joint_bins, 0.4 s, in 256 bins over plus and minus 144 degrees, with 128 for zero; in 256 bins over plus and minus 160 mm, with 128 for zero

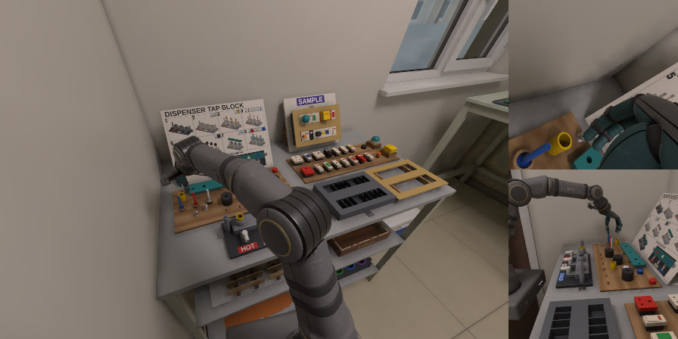R joints -17 24 17 76 -11 44 7, 535 282 92, -1 0 -100, 88 48 -1, 35, tips 12 16 105, 18 63 105, 3 63 106. Torso joints 414. Camera 25 142 539, 77 -15 -62, -20 -98 0

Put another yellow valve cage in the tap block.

126 133 127 126 126 126 130 109 128 128 128 128 128 128 128 128 128 128
